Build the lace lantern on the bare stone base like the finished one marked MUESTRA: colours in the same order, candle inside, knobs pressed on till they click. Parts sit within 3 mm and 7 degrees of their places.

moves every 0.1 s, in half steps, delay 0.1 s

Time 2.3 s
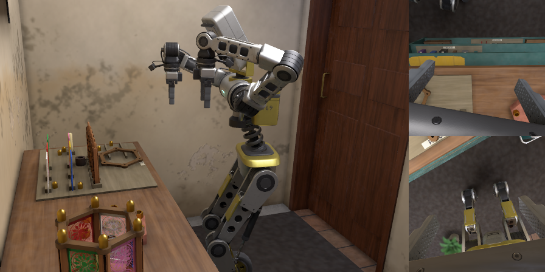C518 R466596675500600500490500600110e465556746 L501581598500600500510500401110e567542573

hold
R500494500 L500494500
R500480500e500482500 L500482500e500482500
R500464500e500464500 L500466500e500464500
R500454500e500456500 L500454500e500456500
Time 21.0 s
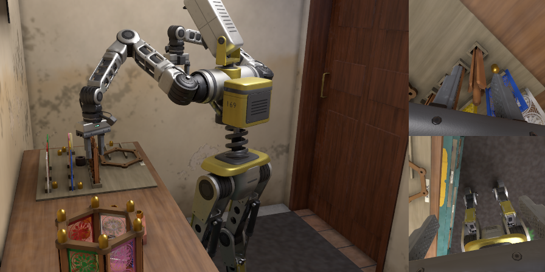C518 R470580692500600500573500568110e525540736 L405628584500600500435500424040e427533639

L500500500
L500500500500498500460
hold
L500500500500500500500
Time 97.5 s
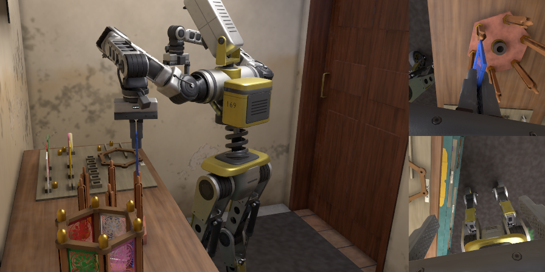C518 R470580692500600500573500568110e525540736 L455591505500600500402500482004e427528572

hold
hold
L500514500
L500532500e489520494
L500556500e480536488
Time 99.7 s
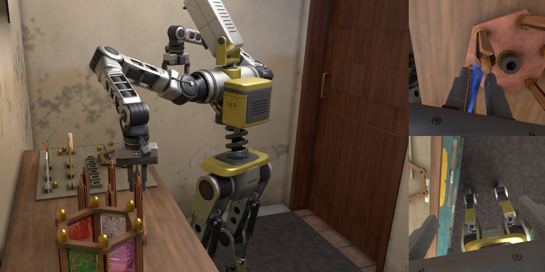C518 R470580692500600500573500568110e525540736 L454622506500600500402500482023e423542565

L500466500
L497438503
L491420506
L476434518
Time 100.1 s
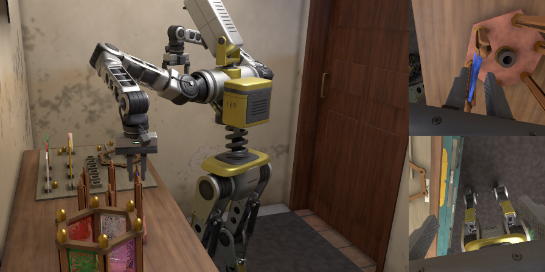C518 R470580692500600500573500568110e525540736 L453609506500600500402500482023e422538569

L458460532500498500504
L440480547500496500500
L425492558500496500500
L417498564501496501500
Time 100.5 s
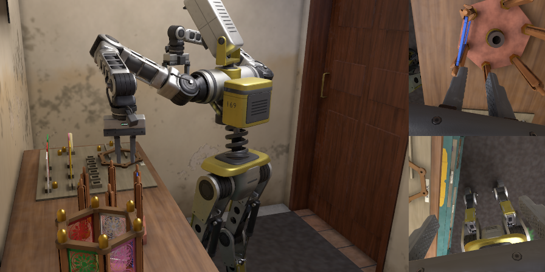C518 R470580692500600500573500568110e525540736 L438604518500600499402500479027e419533583

L417500564501496501500
L417504564500496500500
L417508564500496500500
L417512564501496501500
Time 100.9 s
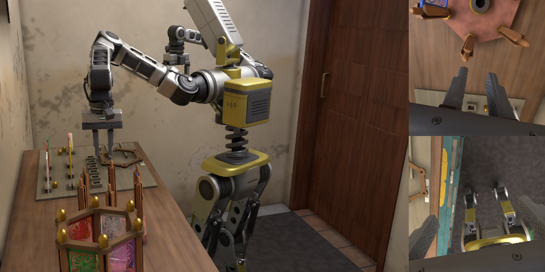C518 R470580692500600500573500568110e525540736 L422605530500600499403500477027e416532600

L415514562501496501500
L415516562500496500500
L418518562500496500500
L418518562501496501500
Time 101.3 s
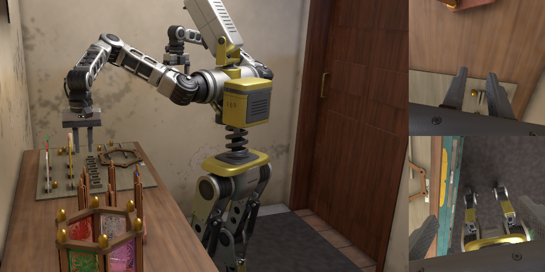C518 R470580692500600500573500569110e525540736 L404608544500600499404500474027e415536613

L418518562501496501500
L418518562500496500500
L415518562500496500500
L415518562501496501500
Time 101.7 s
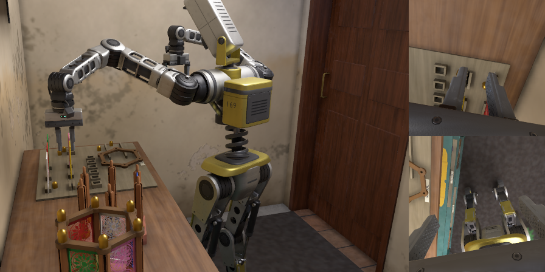C518 R470580692500600500573500569110e525540736 L385612558500600499404500471027e415542622

L418520562501496501500
L421522559501496501500
L427522554500496500500
L450524537
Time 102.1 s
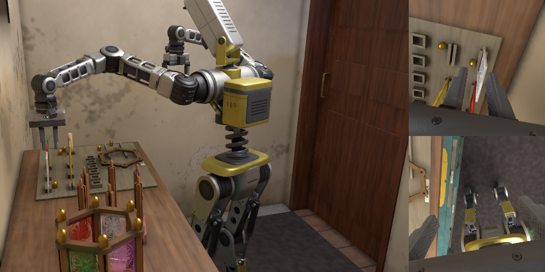C518 R470580692500600500573500568110e525540736 L368617571501600500405501468027e413549625

L474526519501498501500
L490516507
hold
hold
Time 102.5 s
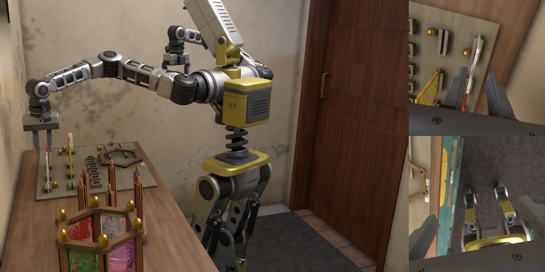C518 R470580692500600500573500568110e525540736 L364621574500600500406500467027e412551625

L500512500499500501500
L500526500
L500542500
L500550500
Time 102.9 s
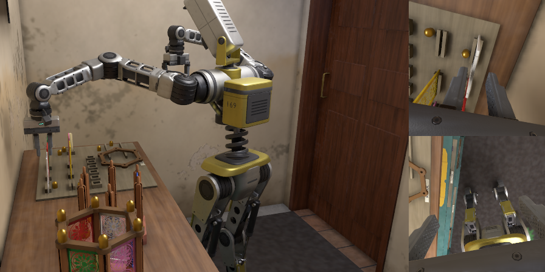C518 R470580692500600500573500568110e525540736 L364626574500600500406500467027e412554626

L501542499
L501528499
L500514500
hold
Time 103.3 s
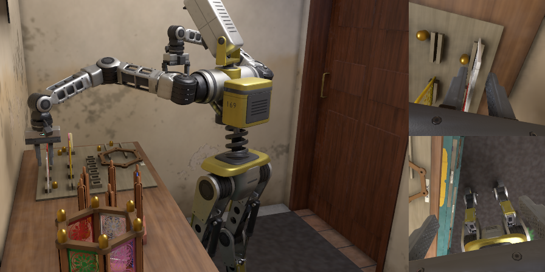C518 R470580692500600500573500568110e525540736 L364633574500600500406500467027e411557625

hold
L500498500500500500495
hold
L500500500500500500495
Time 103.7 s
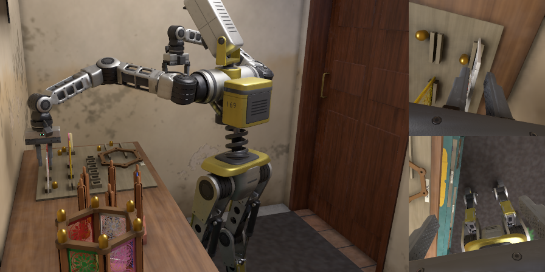C518 R470580692500600500573500568110e525540736 L364633574500600500406500467022e411557625

hold
L500500500500500500495
hold
L500500500500500500497
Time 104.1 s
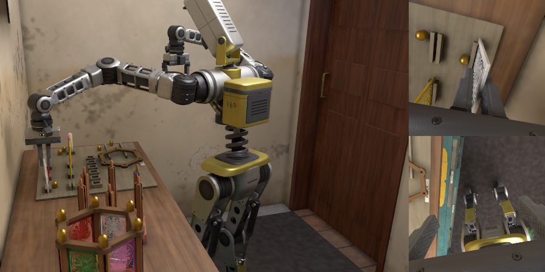C518 R470580692500600500573500568110e525540736 L364633574500600500406500467007e411557625

hold
L500500500500500500497
hold
L500500500
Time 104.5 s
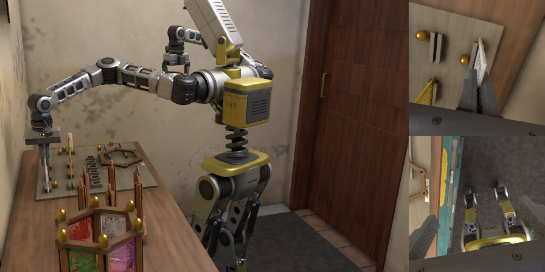C518 R470580692500600500573500568110e525540736 L364633574500600500406500467003e411557625

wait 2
L500486500500500500505
L501466499
L510440493500498500500
L523424486500494500500
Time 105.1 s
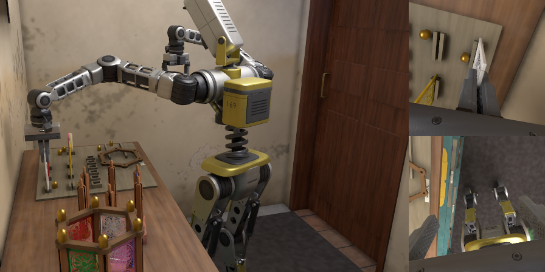C518 R470580692500600500573500568110e525540736 L365625574500600500406500466004e412553626

L543426472500486500500e516446502
L560438459500480500500e514452497
L570446452500476500500
L574450450500476500500
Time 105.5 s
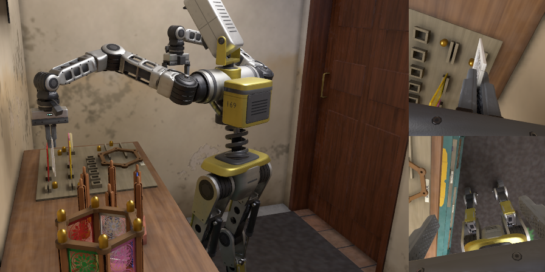C518 R470580692500600500573500568110e525540736 L377611565499600500411499453004e415543626

L574452450500476497500
L574454448500476497500
L574454448500476500500
L574452450500476500500
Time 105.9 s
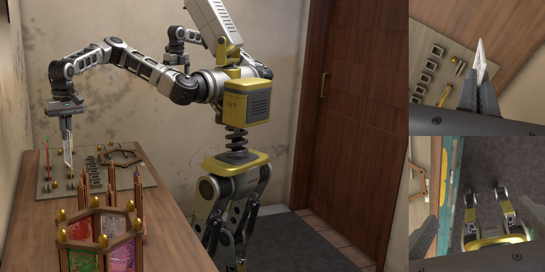C518 R470580692500600500573500568110e525540736 L394600554499600500422499438004e417537622

L574452450499476499500
L573452449499476499500
L573452449501476499500
L576454449501476499500
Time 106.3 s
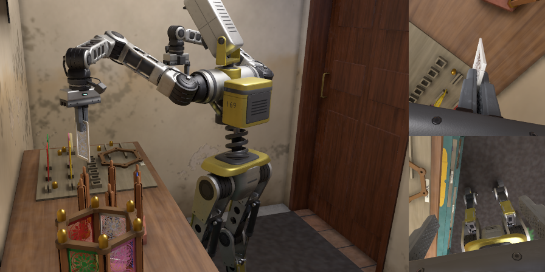C518 R470580692500600500573500568110e525540736 L411589543499600500435499424004e418532614

L577456448500476500500e506476452
L577460448499476499500e511476448
L577468445499474499500
L579474443500474500500
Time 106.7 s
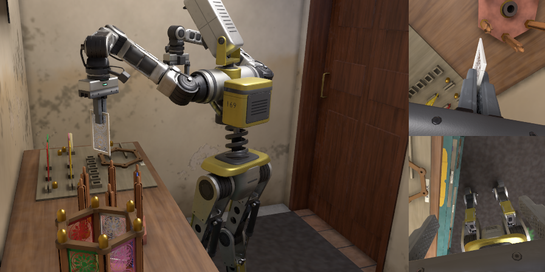C518 R470580692500600500573500568110e525540736 L428580531499600500450499413004e420527603

L579488446500476500500
L570500452499478499500
L546512467499484499500
L523520483500492500500
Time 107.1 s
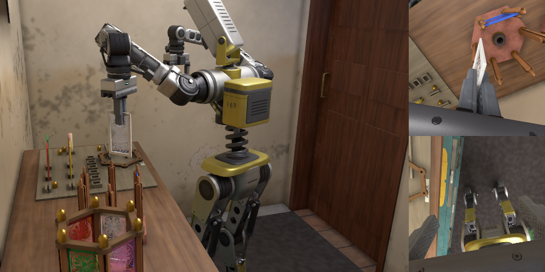C518 R470580692500600500573500568110e525540736 L443580521499600500465500406004e421526590

L509516494
hold
L499500501499500499500
hold
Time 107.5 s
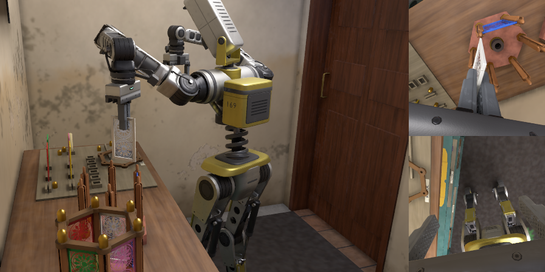C518 R470580692500600500573500568110e525540736 L444582520500600500466499406004e421527589

hold
L500510500
L500522500
L499530501
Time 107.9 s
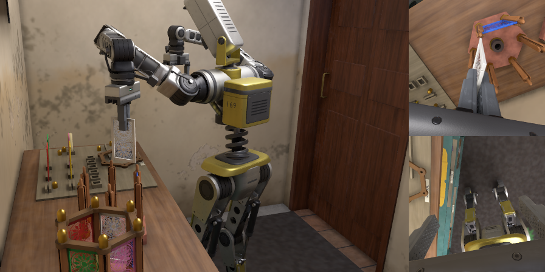C518 R470580692500600500573500568110e525540736 L444584520500600499466499406004e421527589

L499532501
L500530500
L500524500
L500512500
